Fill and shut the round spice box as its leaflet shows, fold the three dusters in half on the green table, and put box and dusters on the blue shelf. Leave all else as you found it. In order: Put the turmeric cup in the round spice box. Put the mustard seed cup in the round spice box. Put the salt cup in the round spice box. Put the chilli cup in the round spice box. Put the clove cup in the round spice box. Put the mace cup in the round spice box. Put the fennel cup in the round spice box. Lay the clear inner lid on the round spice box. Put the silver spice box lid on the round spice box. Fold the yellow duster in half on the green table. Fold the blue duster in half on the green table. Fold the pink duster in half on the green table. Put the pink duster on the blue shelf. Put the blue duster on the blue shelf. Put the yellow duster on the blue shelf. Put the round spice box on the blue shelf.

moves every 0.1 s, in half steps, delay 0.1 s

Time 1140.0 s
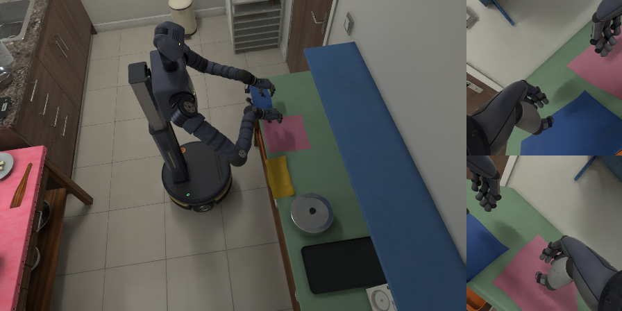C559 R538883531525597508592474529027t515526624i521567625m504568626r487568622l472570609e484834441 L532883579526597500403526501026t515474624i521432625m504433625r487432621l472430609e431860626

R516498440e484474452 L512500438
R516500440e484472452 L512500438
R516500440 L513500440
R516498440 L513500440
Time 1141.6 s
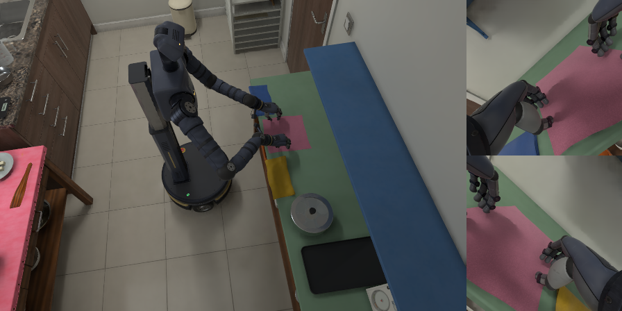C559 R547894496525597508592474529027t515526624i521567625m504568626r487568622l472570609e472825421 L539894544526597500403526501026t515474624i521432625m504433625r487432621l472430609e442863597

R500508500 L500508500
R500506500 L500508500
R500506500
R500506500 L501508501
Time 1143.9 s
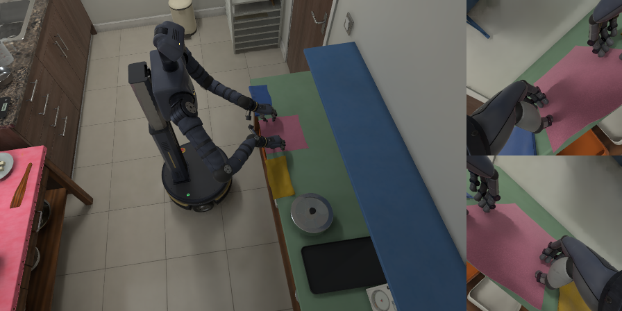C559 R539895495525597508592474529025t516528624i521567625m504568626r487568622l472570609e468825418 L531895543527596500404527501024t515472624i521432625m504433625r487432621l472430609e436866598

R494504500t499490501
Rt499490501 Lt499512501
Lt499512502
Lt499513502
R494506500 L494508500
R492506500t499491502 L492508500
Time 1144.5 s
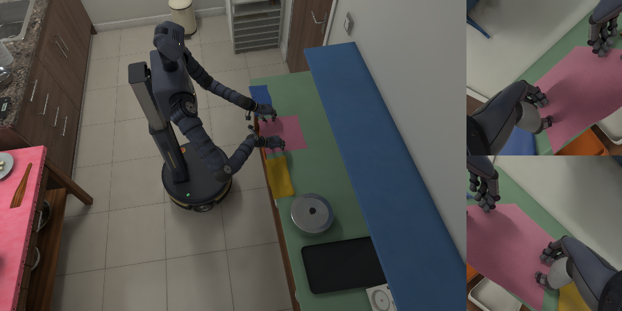C559 R539895495525597508592474529026t515526624i521567625m504568626r487568622l472570609e468825418 L531895543527596500404527501025t515473624i521432625m504433625r487432621l472430609e436866598

R487506498 L489508499
R486506496t499490502 L486508499
R485506498 L485508498
R483506496 L485510498e495504507
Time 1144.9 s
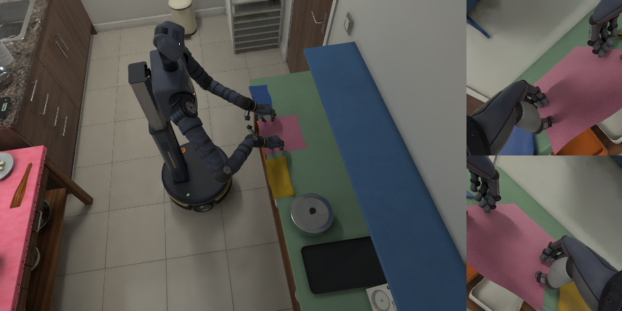C559 R537895495525597508592474529026t515527624i521567625m504568626r487568622l472570609e467825417 L529895542527596500404527501026t515474625i521432625m504433625r487432621l472430609e435867598

R483506496 L486510499t500512501
R486506496t500489501 L486508499
R489506497 L486508499
R489506497
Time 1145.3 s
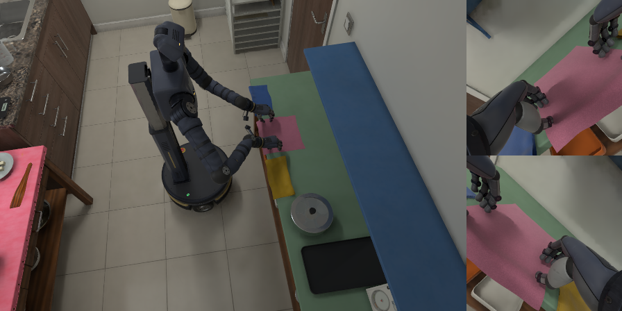C559 R535895495525597508592474529026t515526624i521567625m504568626r487568622l472570609e466825416 L527895542527596500404527500027t515474625i521432625m504433625r487432621l472430609e434867599

L493510501
hold
hold
R496504498t500487501i500502500m500502500r500502500l500502500 L496506501t500514501i500498500m500498500r500498500l500497500
R496502498t500485501i500504500m500504500r500504500l500504500 L497504500t500517500i500496500m500496500r500496500l500495500
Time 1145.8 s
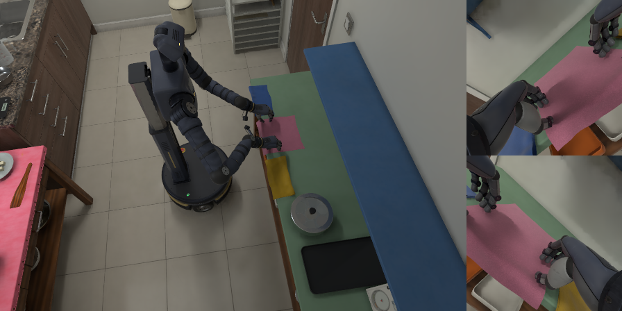C559 R534894494525597508592474529028t515525624i521568625m504569626r487569622l472571609e465825416 L527894542527596500404527500027t515475624i521432625m504432625r487431621l472430609e434867599

R497498500t500485500 L497500500m500496500
R497494500500500500500t499485500i500504500m500503500r500504500l500504500 L494496500t499516500i500496500m500496500r500496500l500496500
R496488498502500496500t499488500i500503500m500502500 L494490500502500496500t499513500m500497500
R493484498503500489500t499491500i500504501m500504500r500504500l500504500 L493486501501500489500t499510500i500496500m500496500r500496500l501496500
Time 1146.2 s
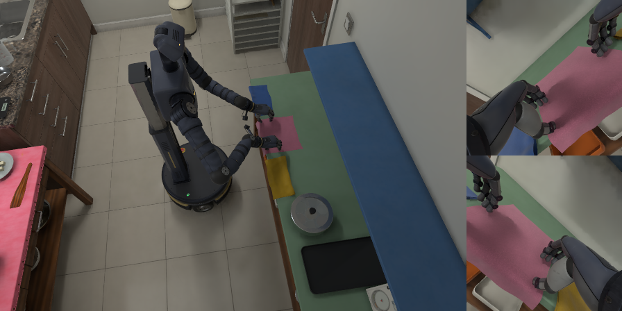C559 R533893494526596508592473529048t515510625i521573625m504573626r487574622l472576609e465824415 L526893542527596500404527501048t515490625i521427625m504427625r487426621l472424609e434868599

R489484497504500483500t500503500i500503500 L489484499501500483500t499504500
R485486495505500479500t500507500i500504500m500504500r500504500l500504500 L483486499501500477500t500494500i500496500m500496500r500496500l500496500
R482490495507500475500t500508500e474504489 L480490499500500476500t500491500l500498500
R479494495507498475500t500502500i500504500m500504500r500503500l500504500 L477494499500500476500t500498500i500497500m500498500r500496500l500497500
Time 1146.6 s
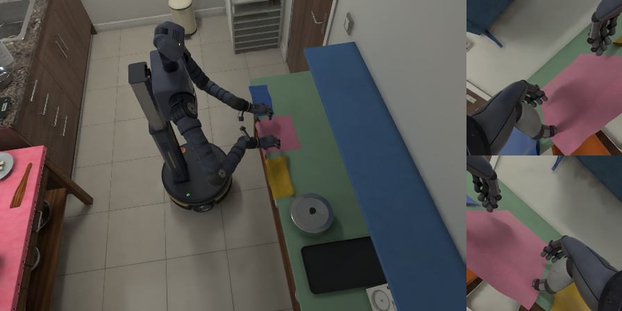C559 R531890493540591512587458528048t515514625i521577625m504577626r487578622l472580609e460825413 L524890542541591501409541501051t515489625i521423625m504423625r487422621l472420609e427869601

R478496493506498476500 L476496497501500475500t500497500i500497500m500498500
R476500494506500476500t500498500i500503500m500503500r500503500l500502500 L477498499501502475500t500499500i500497500m500497500l500497500
R476500494508500476500 L477500499501502475500r500499500
R478500496508500476500 L475500499500500476500
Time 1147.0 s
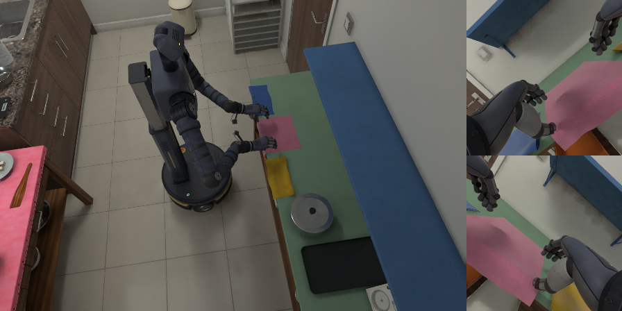C559 R526889492555582517578442526053t515513625i521580625m504581626r487581622l472583609e454827411 L519889542558582501418558502052t515487625i521420625m504420625r487419621l472417609e419871603

R478500493507500475500 L475500499500500476500e468506510
R478502493507500475500 L477500499501500475500e474504510
R479504495506500476500 L477506499501500475500
R479508495506500476500 L477510499501500475500
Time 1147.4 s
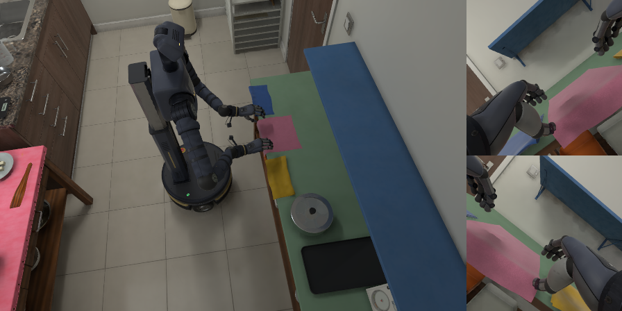C559 R522888491569569520566428523053t515513625i521581625m504581626r487582622l472583609e449831411 L515889541572569502431572502052t515487625i521419625m504419625r487419621l472417609e412872605

R481514493506500476500 L479514497501500475500
R483518496507500475500 L482516498500500476500
R486520496507500475500 L485518498500500476500
R486522499507498478500 L489520499501500477500
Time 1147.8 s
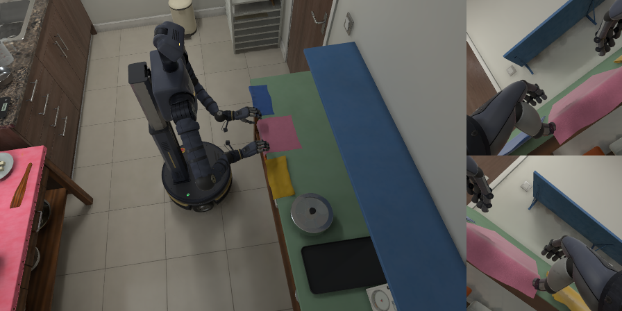C559 R519891490581554524551416519053t515513625i521581625m504581626r487582622l472583609e447837414 L511891541584555502445583502052t515487625i521419625m504419625r487419621l472417609e410872605

R492520500505500485500 L490520498501502483500
R494520500502500493500 L493520498499502490500
R500518500500500497500 L501518501
R504518502 L506516500
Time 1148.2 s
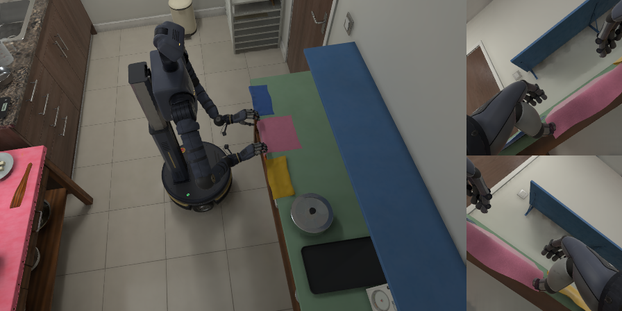C559 R518895490584547525544412517053t515513625i521581625m504581626r487582622l472583609e446842417 L510895541588547501453588503052t515487625i521419625m504419625r487419621l472417609e412872605

R507514502 L508514500
R508510500 L507512502
R507506502 L507508502
R504504502 L504504502
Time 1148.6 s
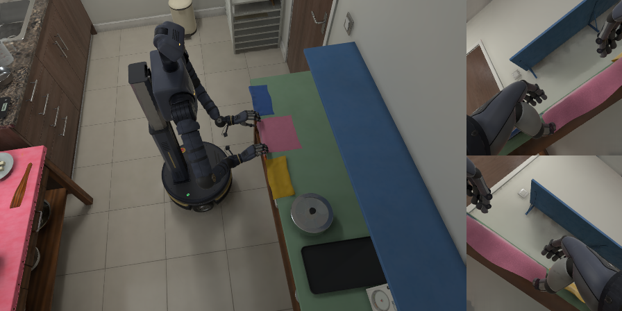C559 R519898490584547525544412517053t515513625i521581625m504581626r487582622l472583609e446843419 L511898541588548501452588503052t515487625i521419625m504419625r487419621l472417609e413872604

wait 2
L500500500
hold
Rt500496500i500504500m500503500r500503500l500504500 L500502500501500499500t500504500i500496500m500496500r500496500l500496500
R500502500500500497500t500494500i500506500m500506500r500506500l501504500 Lt500506500i500494500m500494500r500493500
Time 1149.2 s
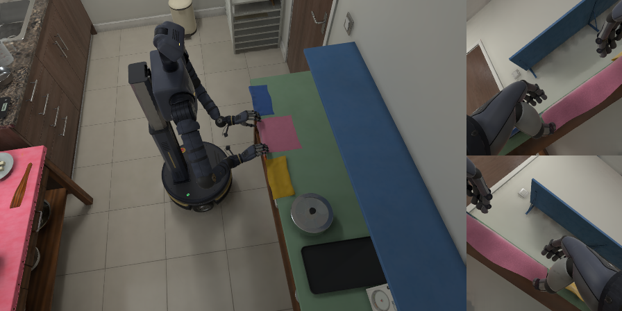C559 R519898490584547525544412517055t515512625i521582625m504582626r487582622l472584609e446843419 L512898541588547501453588503054t515488625i521418625m504418625r487418621l472415609e413872604

R497506500502500496500l501503500 L499504499502500496500
R496508501500500494500 L496508498502500493500
R496510501500500492500l500501500 L496510498500500492500
R496514501502500490500l500502500 L496512498501500489500
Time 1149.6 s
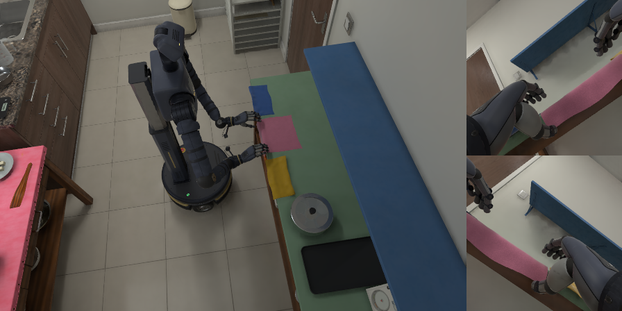C559 R519899490586543525540410517065t515507625i521587625m504587626r487587622l473588609e446846421 L511900541590543502457590504064t515493625i521414625m504413625r487412621l472413609e414872603

R494514503502500487500 L496514498501500489500
R494514503502500487500 L496516498502500487500
R496514501502500487500 L497514497502500487500
R501514501502500487500 L500512497503500489500
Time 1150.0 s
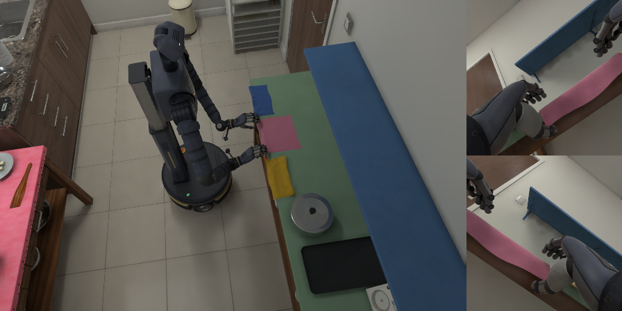C559 R518902491590535526532406515065t515507625i521587625m504587626r487587622l473589609e446850425 L510902540594535502465594505064t515493625i521414625m504413625r487412621l472413609e417872600

R507512502501500489500 L506510500502500490500
R511506503502500490500 L510508502501500489500
R511502503502500490500 L513504502502500490500
R513500502 L514502501
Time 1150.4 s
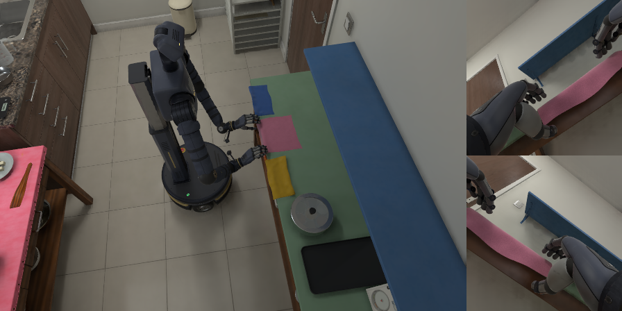C559 R520904491593527527524404514065t515507625i521587625m504587626r487587622l473589609e447854430 L512904540596527503473596507064t515493625i521414625m504413625r487412621l472413609e421872597

R514500504 L514500501
R515500502 L513500502
R514502501 L514502504
R513500502 L514500504
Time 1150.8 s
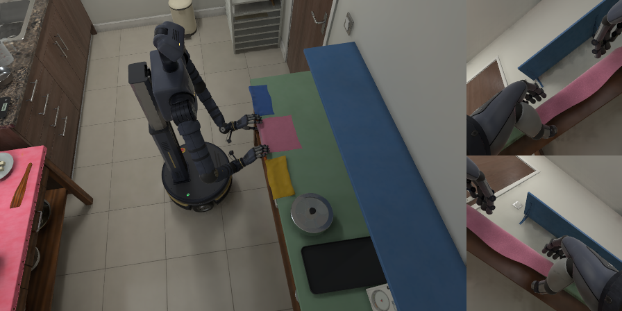C559 R523904492593526527523404514065t515507625i521587625m504587626r487587622l473589609e448854431 L516904541596527503473596507064t515493625i521414625m504413625r487412621l472413609e423871596

R513498502 L513498502
R510494502 L510494502
R507490502 L507490502
R503488500 L504488502
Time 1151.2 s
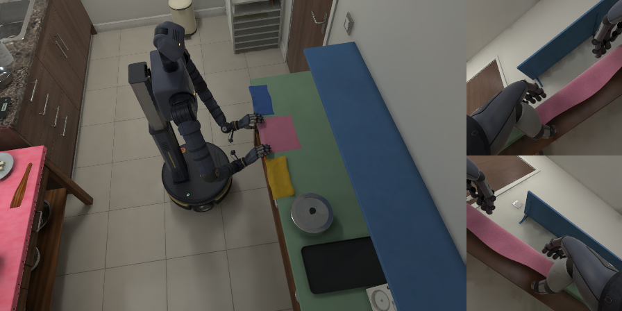C559 R525903492593526527523404514065t515507625i521587625m504587626r487587622l473589609e449854431 L518903541596527503473596507064t515493625i521414625m504413625r487412621l472413609e424871596

R500486500 L500486500
R497486500 L497486500
R494486500 L494488500
R493488498 L493488498
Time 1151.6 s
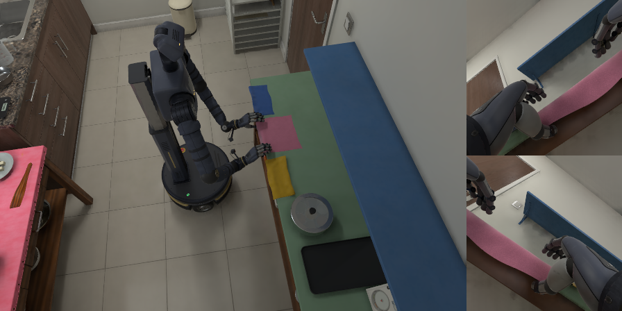C559 R525900492593526526523404514065t515507625i521587625m504587626r487587622l473589609e449852429 L517900541596527503473596507064t515493625i521414625m504413625r487412621l472413609e423871598

R493488498 L492488500
R493488498e503490492 L492488500
R492488500 L492490500
R492488500 L493488498499500499500
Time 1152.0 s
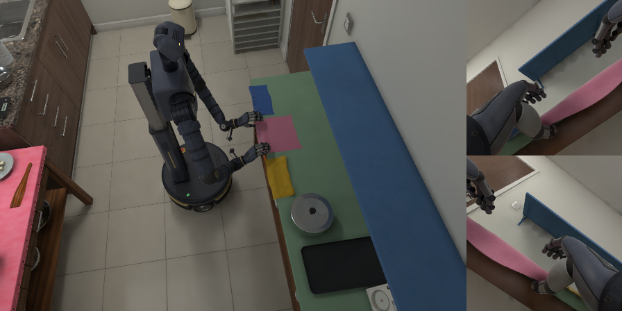C559 R523897492593526526523404514066t515506625i521587625m504587626r487587622l473589609e449850427 L516897541596527503473596507064t515493625i521414625m504413625r487412621l472413609e422871599

R492488500 L493488498
R494488500 L493488498
R494488500 L494488500
R496488498 L494488500
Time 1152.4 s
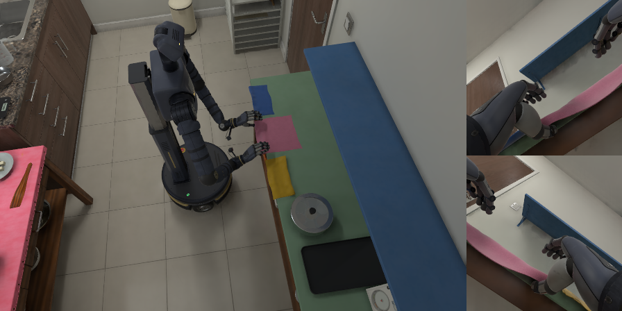C559 R522895492593526526523404514065t515506625i521587625m504587626r487587622l473589609e448849425 L514895540596526503473596506064t515493625i521414625m504413625r487412621l472413609e420871601

R496490498 L494490500
R497492500 L497492500
L500494500
R499498501
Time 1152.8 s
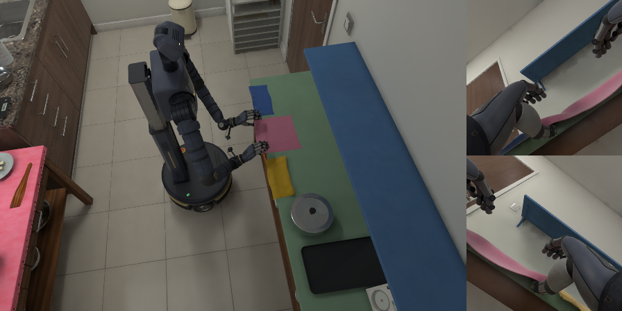C559 R521893491593526527523404514065t515506625i521587625m504587626r487587622l473589609e448848424 L514893540596526503473596506064t515493625i521414625m504413625r487412621l472413609e419871602

hold
hold
hold
hold
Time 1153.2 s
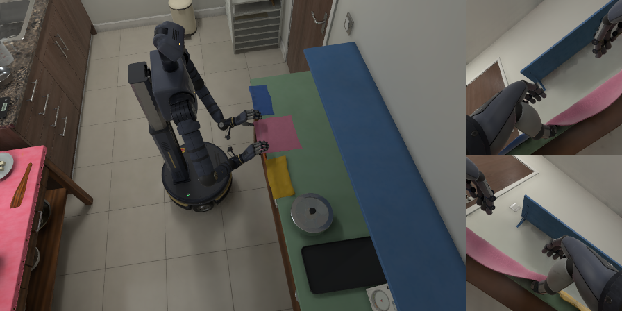C559 R521893492593526527523404514065t515506625i521587625m504587626r487587622l473589609e448848424 L514893540596526503474596506064t515493625i521414625m504413625r487412621l472413609e419871602

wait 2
R500500500t500503500i500498500m500497500r500497500l500498500 L497500500t500499500i500501500r500505500l500502500
R499502499t500502500m500499500r500494500l500494500 Lt501494500i500503500m500501500r500507500l500505500
Ri500497500m500497500r500498500l500499500 L499502501t500496500i500504500m500503500r500503500l500503500
R497502500t500503500i500495500m500495500r500495500l500496500 L499502501t500497500i500502500m500502500r500503500l500503500
R497504500i500495500 L499504501t500492499i500505500m500504500r500504500l500503500
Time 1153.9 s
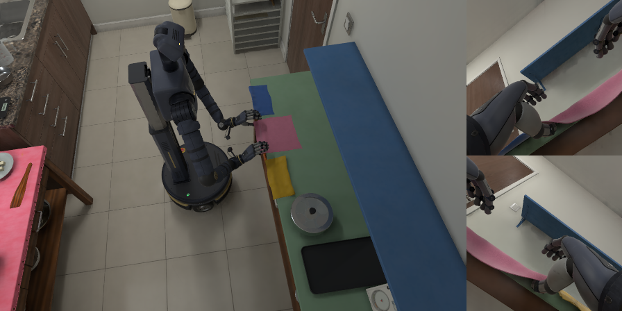C559 R521893491593526527523404514059t515509625i521583625m504583626r487583622l473585610e448848424 L513893540596526503474596506057t515489625i521417625m504416625r487418621l472417609e419871602

Rt500507500i500495500m500495500r500495500 L497504500t500496500i500505500m500505500r500505500l500504500
R499504499t500503500i500495500m500495500r500496500l500497500 L497504500t500496500i500505500m500505500
Rt500504500i500495500m500494500r500495500l500497500 Lt500497500i500505500m500505500r500505500l500504500
R499504499t500504500i500496500l500497500 L499504501t500496500i500505500m500505500
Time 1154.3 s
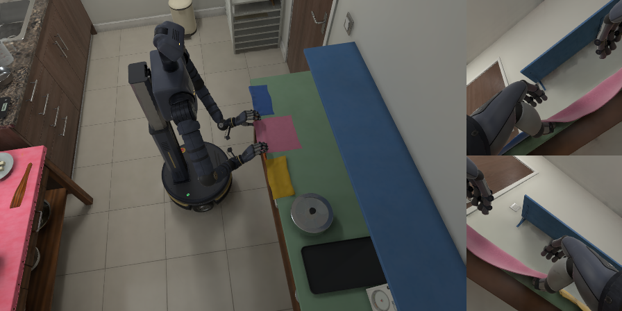C559 R520894491593526527523404514048t515514625i521576625m504576626r487577622l473580610e448848424 L513894541596526503474596506046t515483624i521423625m504421625r487423621l472422609e419871601

Ri500495500m500495500r500495500l500497500 Lt500496500i500505500m500505500r500505500l500505500
R497502500t500505500l500497500 L497504500t500496500i500504500m500505500
R497502500t500505500i500495500m500495500r500495500l500497500 Lt500496500i500505500m500505500r500504500l500505500
R499504499t500506500l500497500 L497502500t500496500i500504500m500505500r500503500
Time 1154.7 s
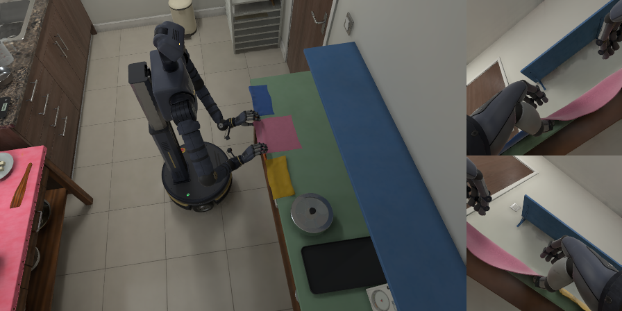C559 R520895491593526527523404514037t515519625i521571625m504571626r487571622l473576610e447849425 L512895541596526503474596506034t515478624i521429625m504428625r487429621l472427609e419871601

R499504499t500506500i500495500m500495500r500495500l500497500 L499502501t500496500i500505500m500505500r500504500l500505500
Rt500506500l500496500 L499504501t500496500m500505500r500504500
R500502500t500504499m500498499r500493500l500492500 L499504501t500496500i500505500m500505500r500504500l500505500
R499504499t500509498i499495499m500496499r500493500l500489500 L499504499t500496500m500504500r500504500
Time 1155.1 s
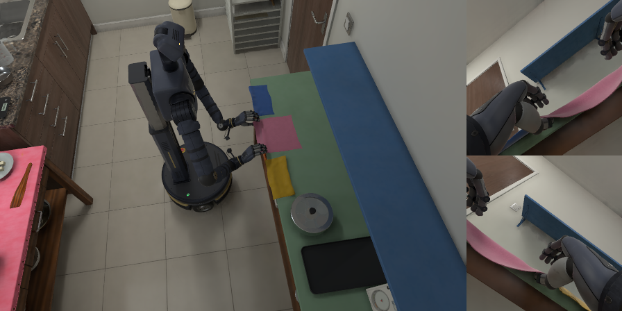C559 R520895491593526527523404514025t515526625i521566625m504566625r487565622l473570610e447849425 L512896541596526503474596506024t515474624i521434625m504434625r487434621l472432609e419871601

Rt500505500i500495500m500495500l500496500 L499504499t500496500i500505500m500505500r500504500l500505500
R497504500i500495500r500494499l500494499 L499504501t499495500i500505500m500505500r500504500l500505500
R499504499t500502500i500496500m500496500r500494499l500494500 L497504503t499496500i500505500m500505500r500504500l500505500
R499504499t500504500i500495500m500495500r500494500 Lt500495500i500505500m500505500r500504500l501505500
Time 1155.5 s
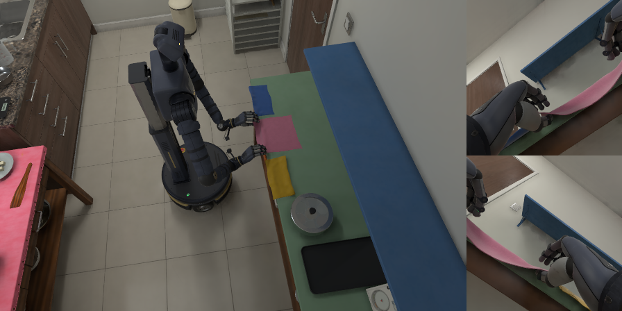C559 R520896491593526527523404514014t515531624i521560625m504561625r487557621l472561609e447849425 L512896541596526503474596506013t515468624i521440625m504440625r487439621l472439609e419871601

R499504499t500505500i500495500m500495500r500495500l500495500 L497504500t500495500i500505500m500505500r500504500l501505500
R497504500i500495500m500495500r500495500l500494500 Lt500495500i500505500m500505500r500504500l500505500
Rt500505500i500495500m500495500r500495500l500494500 L497504500t500495500i500506500m500505500r500505500l500505500
R500502500t500505500i500495500m500495500r500495500l500494500 Lt500495500i500506500m500506500r500505500l500505500
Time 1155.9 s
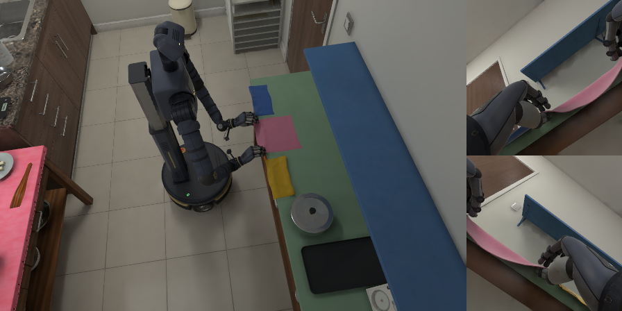C559 R519897490593526527523404514003t515537625i521554626m504555625r487551622l472554610e447850425 L511897541596526503474596506001t515462625i521446626m504446626r487444621l472445609e419872601

Rt500505500i500495500m500495500l501495500 Lt500495500i500506499m500506500r500505500l500505500
Rt500505500i500494499m500495500 Lt500494500i500506499m500505500r500505500l500505500
Rt500507499i500494498m500495499 Lt500492499r500505500
Ri500496499m500498499 Lt501493497m500503498r500505500
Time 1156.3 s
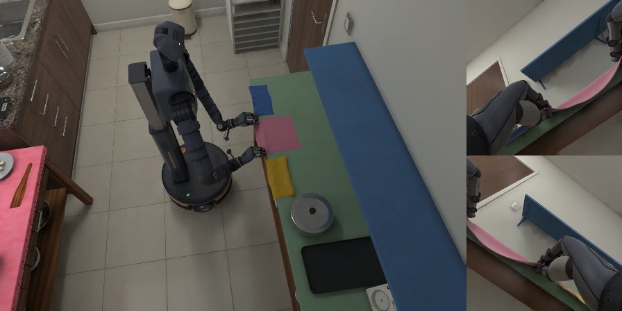C559 R519897490593526527523404514000t515538626i522552626m504549626r487547622l473549610e447850426 L511897541596526503474596506000t515461626i522450626m504450627r487450622l472451609e419872601

Rt500511496i499493497m500498498 Lt501486495i498508497m501505497
Rt501517494i498489496m500496498 Lt502480492i498512496m501507496
Rt502521492i498487495m500495498 Lt502479492
hold
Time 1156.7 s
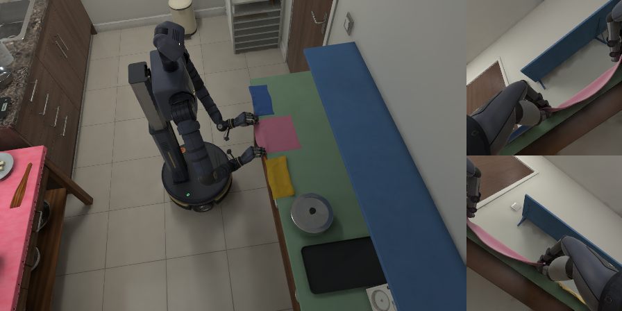C559 R519897490593526527523404514000t515541625i522552626m503549625r487547622l473549610e447850426 L511897541596526503474596506000t515460625i522451625m504451626r487454622l472451609e419872601

hold
Ri498487495
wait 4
R497498500 L500498500
R497496500 L499496501
R494494500 L496494501
R494490500 L494490500
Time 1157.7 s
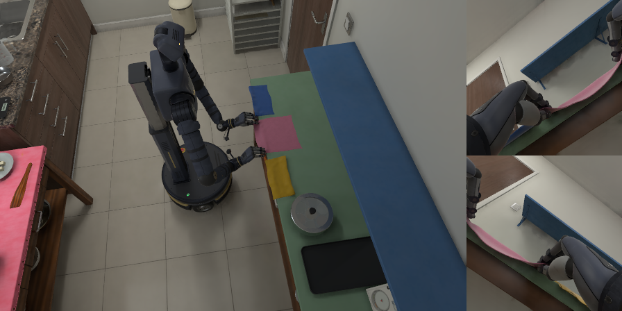C559 R519897490593526527523404514000t514541625i521551626m503549625r487547622l473549610e447849425 L511897541596526503474596506000t515460625i522451625m504451626r487454622l472451609e418872601

R493488498 L492488500
R493486498500500503500 L492486500500500503500
R490484498498500510500 L490484501498500510500
R487480498498500518500 L489480499498500518500
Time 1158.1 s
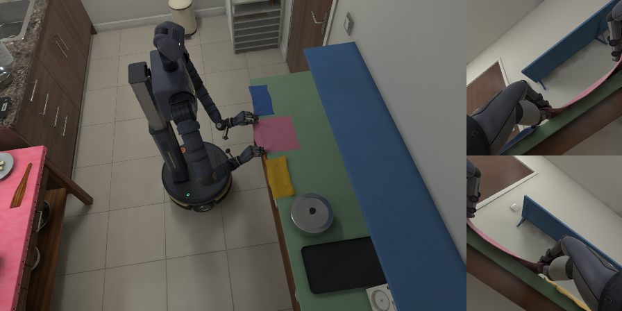C559 R517894490592528526525404514000t514541625i521551626m503549625r487547622l473549610e446846422 L509894541596528503472596506000t515460625i522451625m504451626r487454622l472451609e416872604

R487480498496500522500 L487480498496500522500
R487480498497500524500 L487480498497500524500
R487480498497500524500 L487480498497500524500
R487480498496500525500 L486478499494500524500
